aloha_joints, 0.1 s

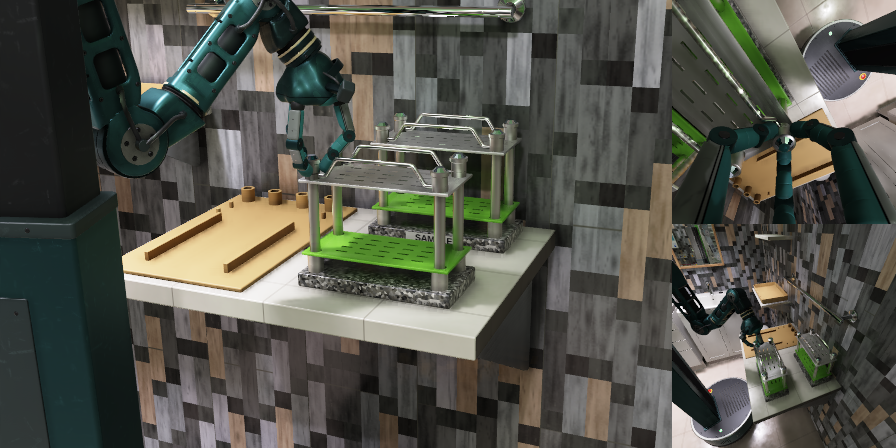R joints 42 6 128 -21 -100 -155, 305 -252 187, 0 2 -100, -22 97 2, 19, tips 0 -17 150, 15 9 151, -16 9 152. Torso joints 766. Base. Camera -945 -521 525, 93 18 -32, 18 -98 -3
[0.734, 0.097, 2.234, -0.368, -1.737, -2.698, 0.13, 0.000, -0.017, 0.150, 0.015, 0.009, 0.151, -0.016, 0.009, 0.152, 0.766, 0.000, 0.000, 0.000]

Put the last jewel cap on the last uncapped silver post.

[0.734, 0.096, 2.233, -0.369, -1.735, -2.698, 0.18, 0.000, -0.023, 0.150, 0.021, 0.012, 0.151, -0.021, 0.012, 0.152, 0.766, 0.000, 0.000, 0.000]
